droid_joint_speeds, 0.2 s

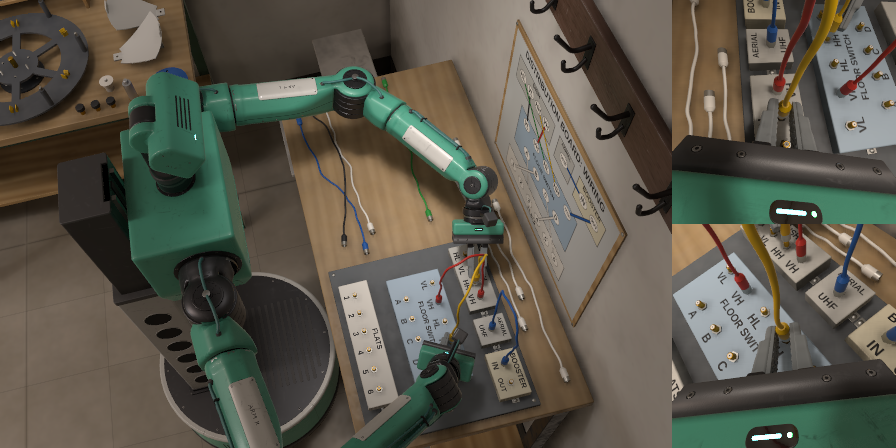R joints 89 84 -104 112 122 -38 -52, 538 -354 58, 37 65 -66, 86 -51 -1, 14. L joints 83 1 -92 59 128 -55 -63, 641 -215 63, -21 -72 -66, -96 27 1, 14. Torso joints 605. Base. Camera 291 -853 1542, 4 50 -87, 97 -23 -9

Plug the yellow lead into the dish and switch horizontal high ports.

[-0.06, -0.02, -0.02, -0.03, 0.02, 0.05, -0.06, 1.00, -0.04, -0.01, 0.00, -0.01, -0.02, 0.01, -0.02, 1.00, 0.000, 0.000, 0.000, 0.00]
